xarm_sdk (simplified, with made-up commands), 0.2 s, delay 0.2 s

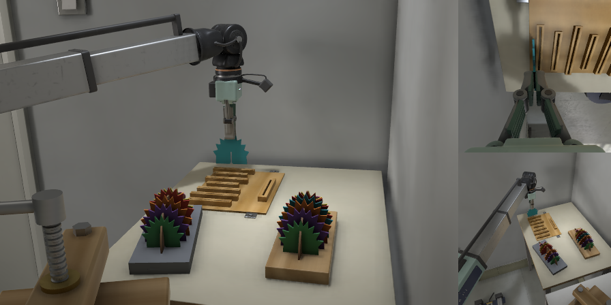R 758 -573 107, 0 1 -100, -100 -5 0, 2. Base. Camera -369 -871 401, 93 25 -28, 25 -97 -3
arm.set_servo_cartesian([757.7, -572.8, 106.6, -180.0, 0.3, -87.3])
arm.set_gripper_position(20)
base.move(0.0, 0.0, 0.0)

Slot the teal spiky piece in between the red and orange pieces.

arm.set_servo_cartesian([692.2, -568.9, 186.0, -180.0, 0.3, -85.7])
arm.set_gripper_position(0)
base.move(-0.3, 0.0, 0.0)
